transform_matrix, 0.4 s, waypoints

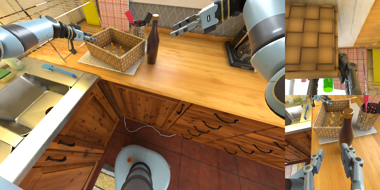R 598 33 219, 5 82 -57, 99 -13 -10, 42. L 648 523 91, 80 -18 -58, 25 97 3, 5. Camera 137 22 413, 52 17 -84, 32 -95 0
right matrix: 0.159 0.986 0.052 0.598 0.557 -0.133 0.820 0.033 0.815 -0.102 -0.570 0.219; gripper: 0.042
left matrix: -0.552 0.246 0.797 0.648 0.168 0.969 -0.183 0.523 -0.817 0.033 -0.576 0.091; gripper: 0.005

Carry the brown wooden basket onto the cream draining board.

left matrix: -0.553 0.245 0.797 0.647 0.166 0.969 -0.182 0.523 -0.816 0.032 -0.577 0.091; gripper: 0.042
